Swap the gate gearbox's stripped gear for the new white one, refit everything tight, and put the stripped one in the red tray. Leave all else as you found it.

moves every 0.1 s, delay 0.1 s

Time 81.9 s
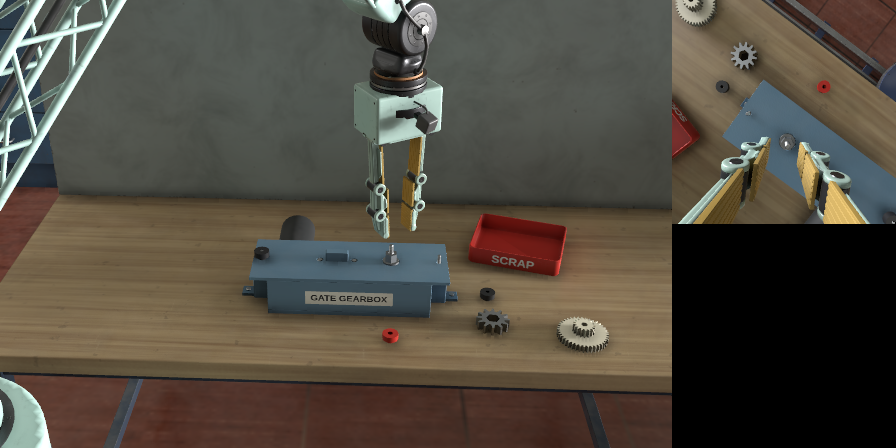C530 R521683568502600500408502462040e453516511

R444497503500517503500
R444498503499517502500
R443500503499517502500
R443502503500517502500
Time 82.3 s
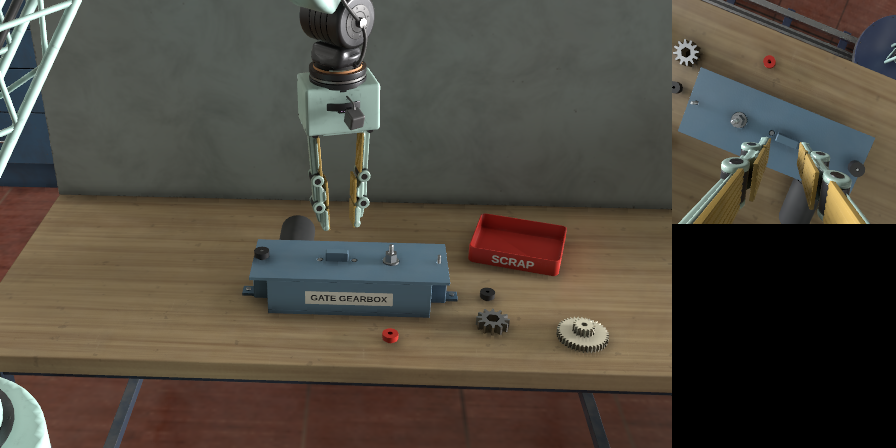C530 R494682570502600500401502489040e439509511

R444506502500517503500
R447511502500517503500
R458519502500517502500
R471525502500516502500
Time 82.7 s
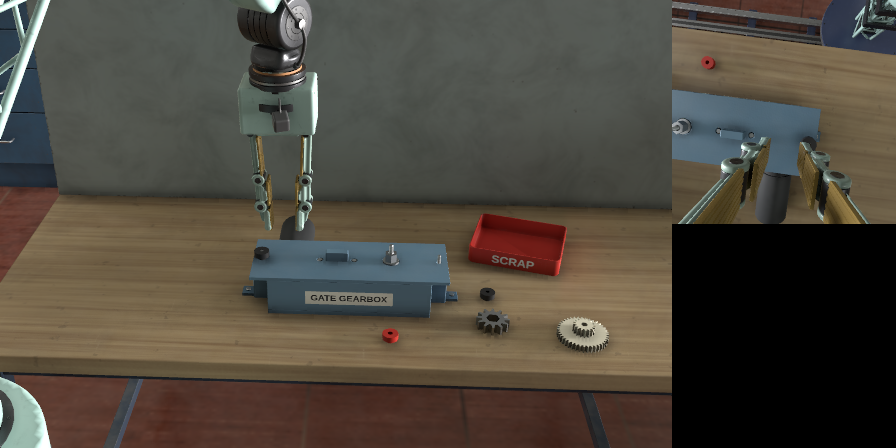C530 R475685570502600500401502511040e429506514

R486529501500514502500
R496528500500511502500
R499522500500506502500
R500515500
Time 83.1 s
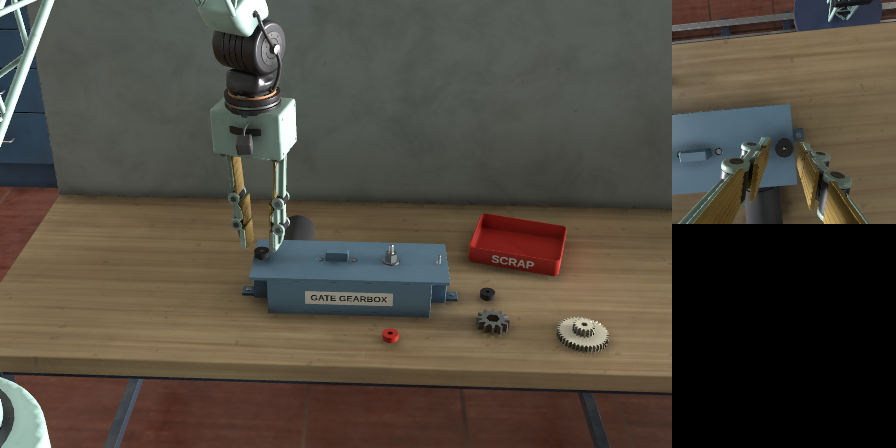C530 R469696571501600499405501530040e433512521

R500507500
R500502500501500500500
hold
R500499500500500500478
